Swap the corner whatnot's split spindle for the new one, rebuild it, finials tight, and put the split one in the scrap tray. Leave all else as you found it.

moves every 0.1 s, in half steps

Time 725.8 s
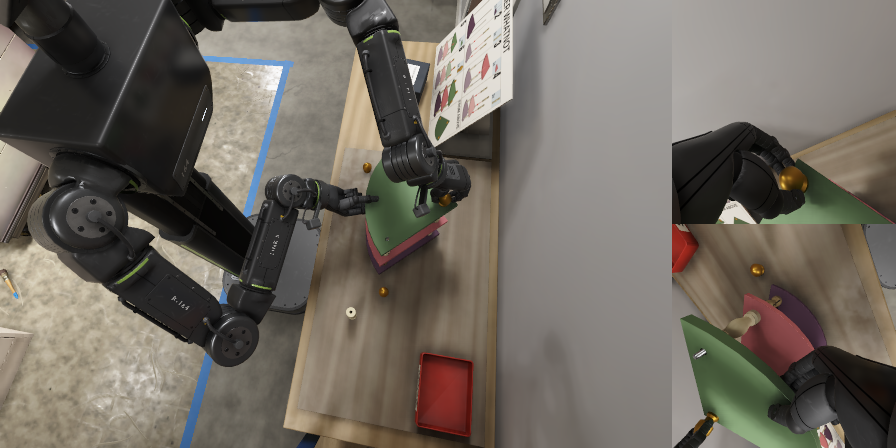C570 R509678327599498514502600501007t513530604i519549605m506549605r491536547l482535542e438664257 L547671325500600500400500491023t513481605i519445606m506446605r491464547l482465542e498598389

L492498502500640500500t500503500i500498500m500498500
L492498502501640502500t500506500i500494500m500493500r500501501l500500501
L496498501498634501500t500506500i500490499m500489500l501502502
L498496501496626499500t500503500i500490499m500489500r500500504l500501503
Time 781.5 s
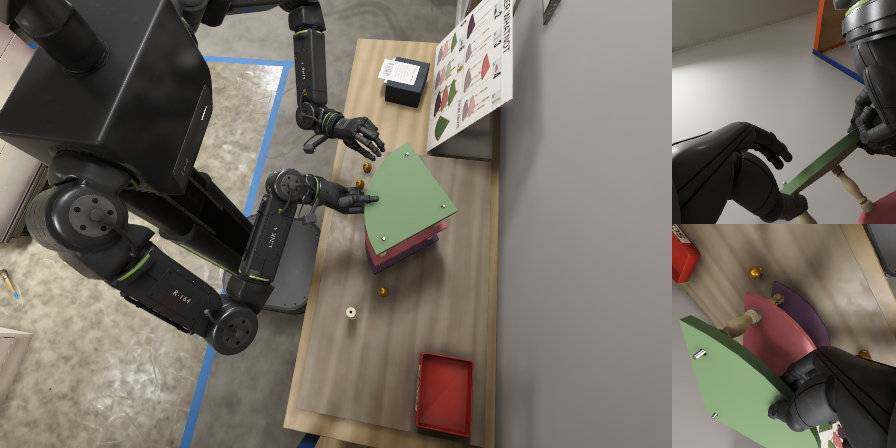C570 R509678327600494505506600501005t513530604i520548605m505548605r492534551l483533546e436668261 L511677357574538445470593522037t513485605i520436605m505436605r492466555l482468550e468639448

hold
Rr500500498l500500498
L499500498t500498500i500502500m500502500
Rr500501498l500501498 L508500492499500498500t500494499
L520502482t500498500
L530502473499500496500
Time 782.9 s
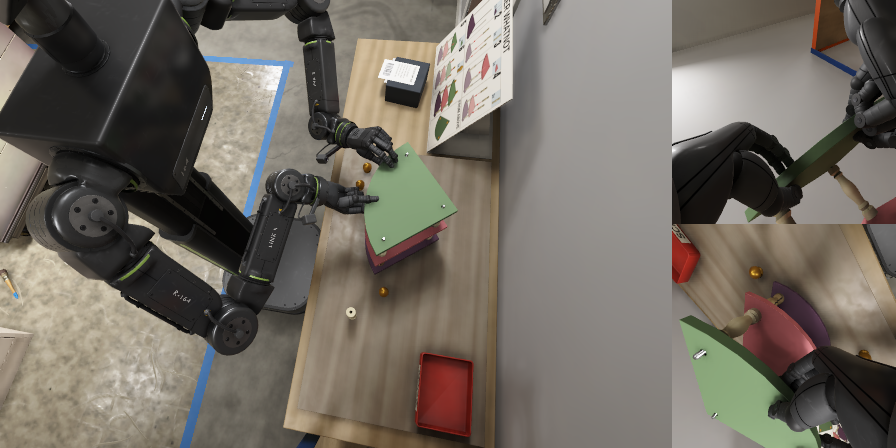C570 R509678327600494505506600501005t513530604i520548605m505548605r492535547l482535543e436668261 L519678350575536444472593522017t513475604i520446605m505444604r492466554l482467549e472642442

Lt500499501i500503501m500503501r500500501l500500501
Lt500497500i500504500m500504500
Lt500496500i500505500m500504500
Lt500496500i500501500m500505500
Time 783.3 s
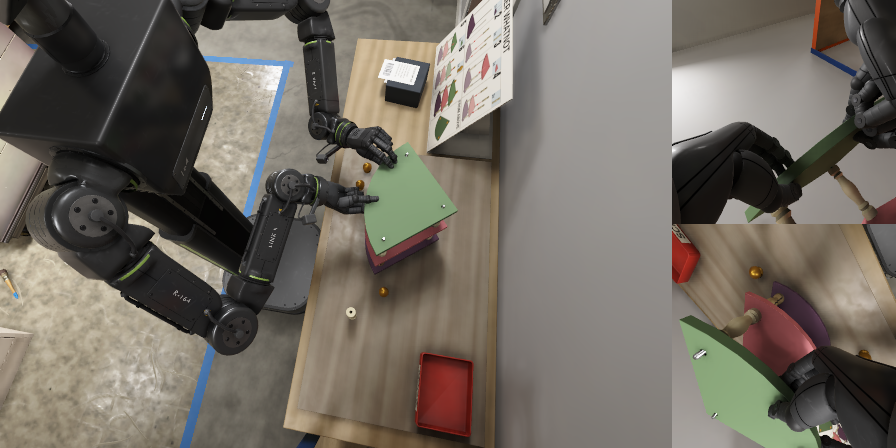C570 R509678327600494505506600501005t513530604i520548605m505548605r492535547l482535543e436668261 L519678350575536444472593522012t513473605i520449606m505449605r492466556l482467550e472642442

Lt500501500m500502500
Lt500496499i499504499m500501499
Lt500491497i499507498m500503498r500500498l501500498
Lt501487496i499508498m500505498
Li499507497m500505498r500500497
Li499508497m500505498l501500498
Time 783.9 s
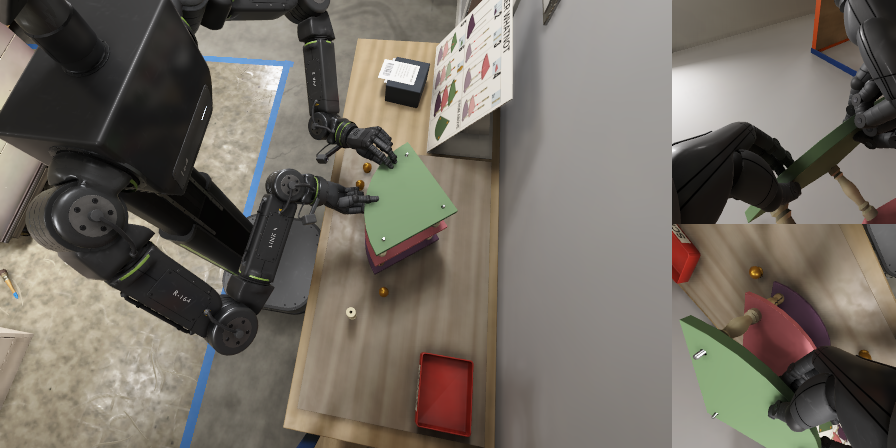C570 R509678327600494505506600501005t513530604i520548605m505548605r492535547l482535543e436668261 L519678350575536444472593522010t513472604i520450606m506449605r492466553l482467548e472642442

Lr500500498
Lr500500498l500500498
Lm499505498r500500498l500500498
hold
Lr500500498l500500498
R498494499499500498500e497504503 L498496499499502498500
R498488499498500494500e491508507 L498488499499502496500
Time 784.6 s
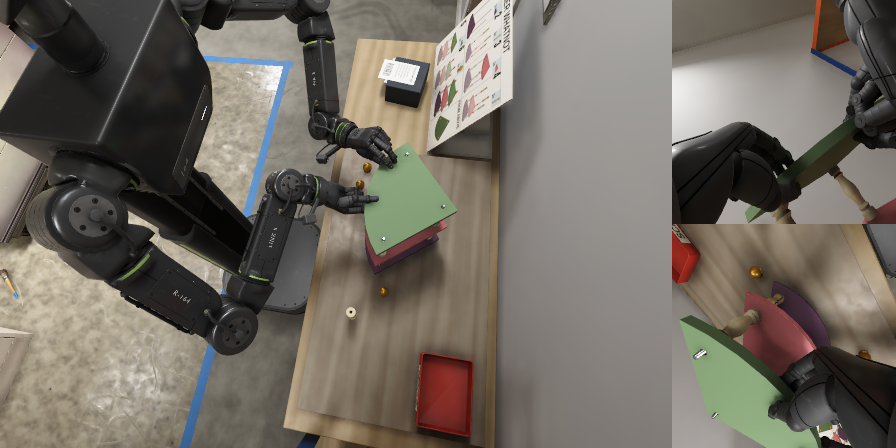C570 R509678327600494505506600500005t513530604i520548605m505548605r492535547l482535543e436668261 L519678350575535444472594522010t513472604i521450605m505450605r492466550l482467545e472642442

R498476499e487512512 L496476499498502494500r500499498l500499499
R498464501498500494500e483518519 L496462499
R496456501e475524530 L496456499499500496500
R496458501e467530538 L496458499
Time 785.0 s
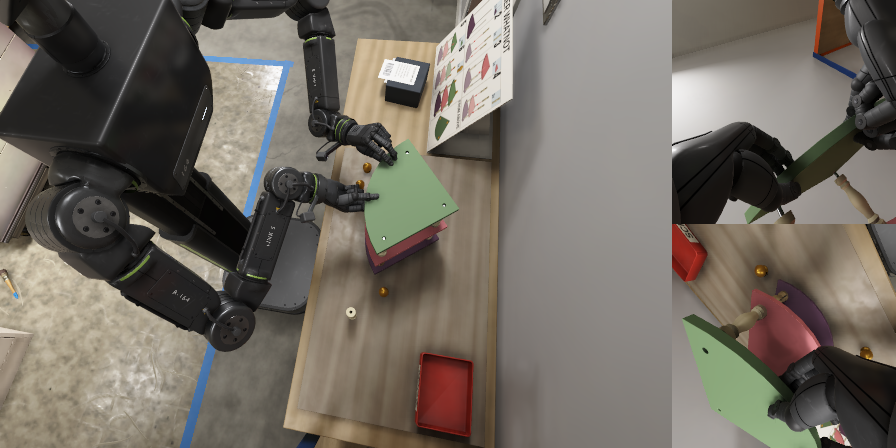C570 R510675327600492505508600500005t513530605i520548605m505548605r492535547l482535543e433671264 L519674350575533443475594522009t513472604i521450605m505450605r492466548l482466544e472640443

R496466499e467528536 L498468499
L498480499t501488496r499499499l500499499
hold
R499496498
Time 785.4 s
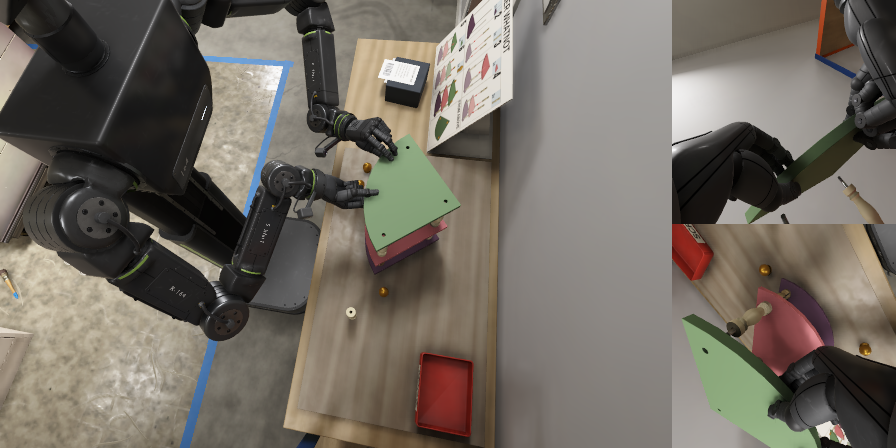C570 R509670328599492505509600500005t513530605i520548605m505548605r492535547l482535543e429674268 L519669350576533443475594521009t513472604i521450605m505450605r492465547l482465543e472639444

hold
R498498499499500498500
Lt501491498i499505499m500503499r500499500
Lt500497499i500502499m500501499r500499500
Lt500501500i500499500m500499500r500501500
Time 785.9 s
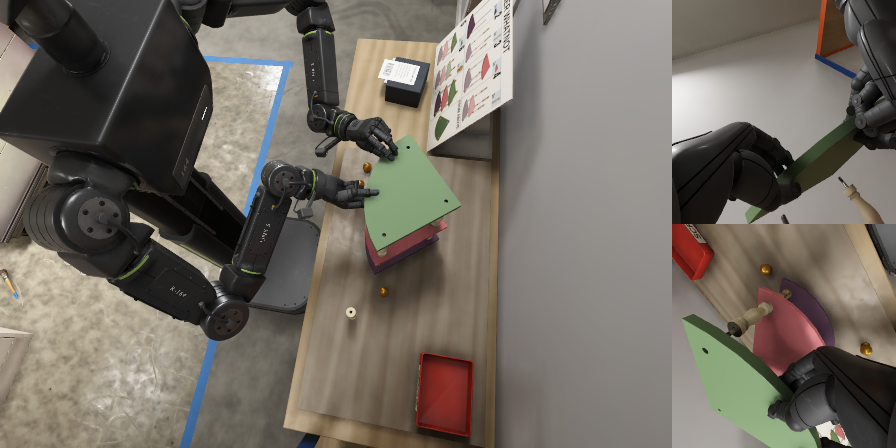C570 R509670327599491505509600499005t513530605i520548605m505548605r492535547l482535543e429674268 L519669350576533443475595521010t513472605i521450606m505450605r491464547l482465543e472639444

Lt500501500r500501500
Lt500502500i500498500m500498500
Lt500502500i500497500m500497500
Rt509548461i494472483m498476484r499501499 Lt500506500i500493500m500494500r500500501l500500501
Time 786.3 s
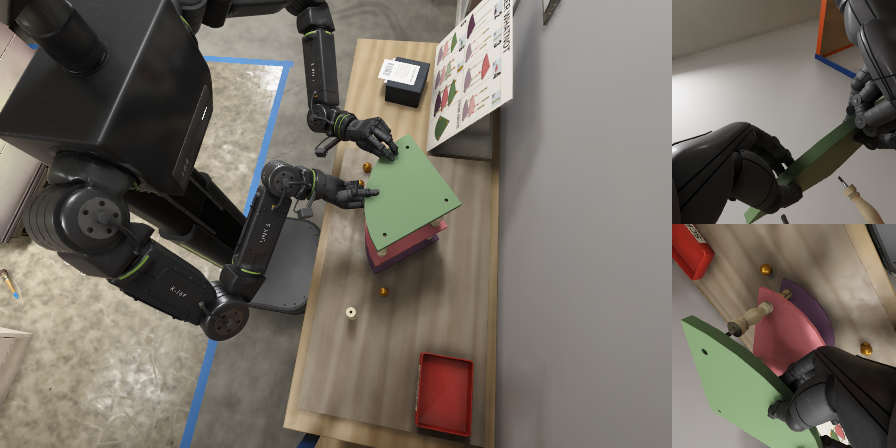C570 R509670327599491505509600499005t513530605i520548605m505548605r492535547l482535543e429674268 L519669350576533443475594521015t513475605i521447605m505448605r491465547l482465543e472639444

Lt500510500i500488500m500489501r500502502
Lt500511500i499488500m500488501r500501505l500502504
Ll500501503
Lr500500503l501501505
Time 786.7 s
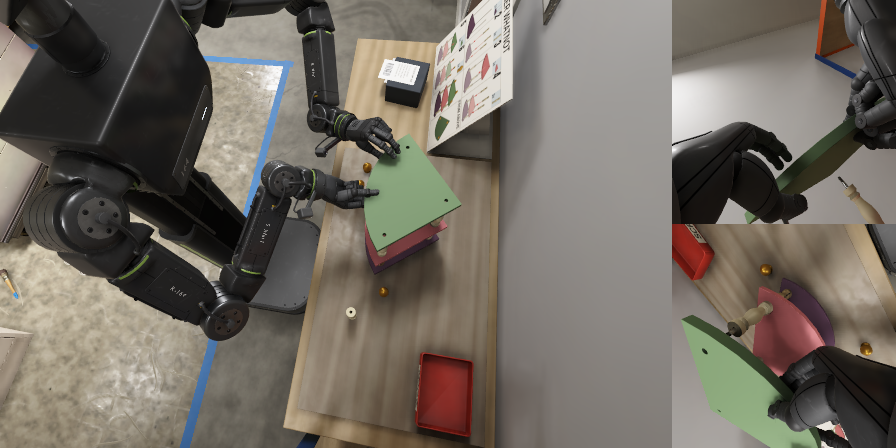C570 R509670327599491505509600499005t513530605i520548605m505548605r491536547l482535542e429674268 L519669350576533443475594521037t513485605i520435605m505436606r491466551l481466546e472639444

Lm500498500r500500502
Lr500500502l501501503
Ll500500501
L494498502r500500502l500500501
L479498512l500500501
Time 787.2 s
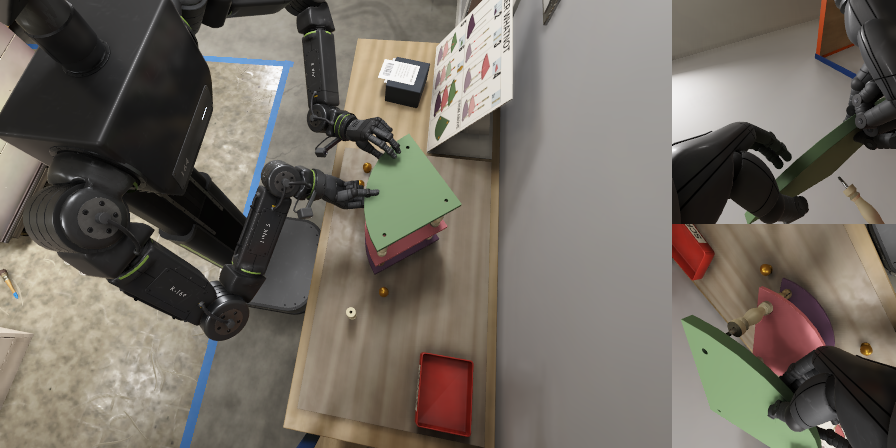C570 R509670327599491505509600499005t513530605i520548605m505548605r491536547l482535542e429674268 L519669350576533443475594521040t513487605i520434605m505434606r491466554l482467549e472639444

L462500527
L447510548
R495496497499500498500 L440524567501500502500
R484488482497500490500e469508494 L443542587501500504500
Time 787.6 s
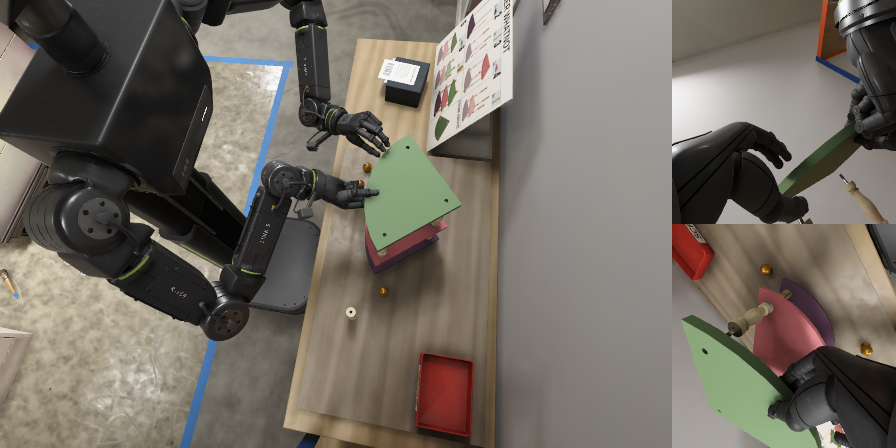C570 R509670327599491505509600499005t513530605i520548605m505548605r491536547l482535542e429674268 L512670357576533444475594522040t513487605i520434605m505434606r491466555l482467550e467638450

R468480461495502483500e432516488 L449556598502500506500e441490550
R440482436491504476500e382520479 L458560595502500506500e440494544
R417488418490506472500e352510463 L463556583502500506500e448498536
R397500406490508472500 L472542562
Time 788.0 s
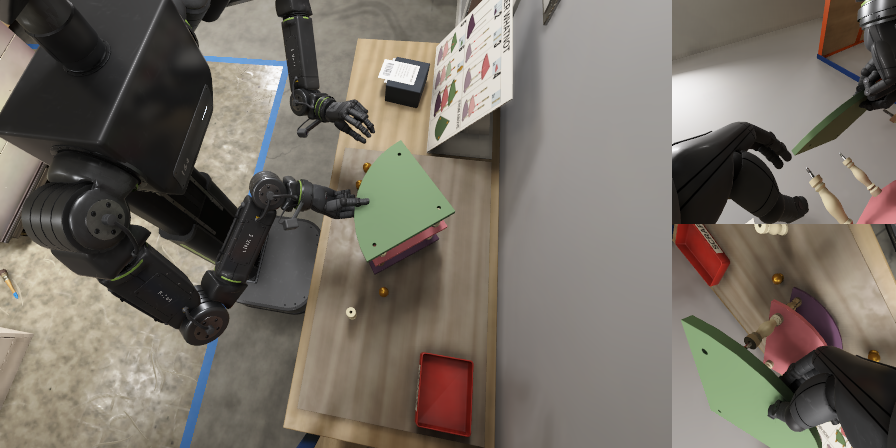C570 R503667320598481505519598496005t513530605i520548605m505548605r491536547l482535542e414677265 L505679372575536444472593522040t513487605i520434605m505434606r491466555l482467550e458636457

R387510403490510474500 L480530541501500504500
R387518407492510477500 L489516522
R391528416493510481500t508548462
R399538429494510485500
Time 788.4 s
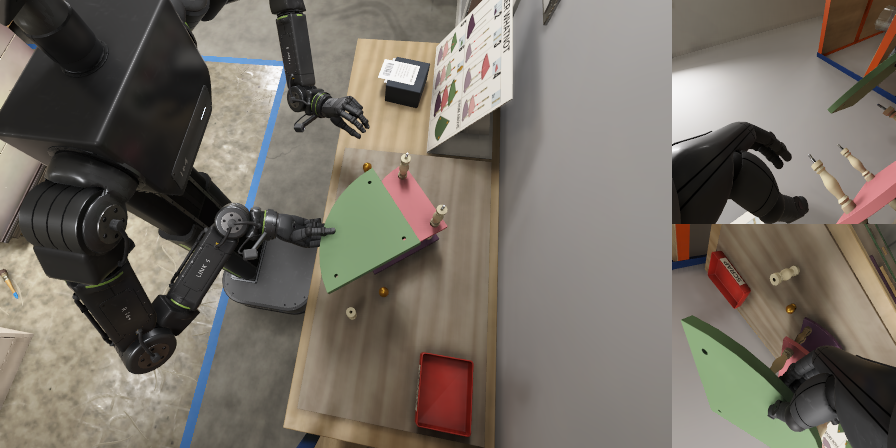C570 R487669306596470501530595490005t513530605i520548605m505548605r491536547l482535542e392670252 L503683377574537444470593522040t513487605i520434605m505434606r491466555l482467550e455636459

R409552443497512488500
R420570460498512494500
R431586476502512499500
R442602493504510505500
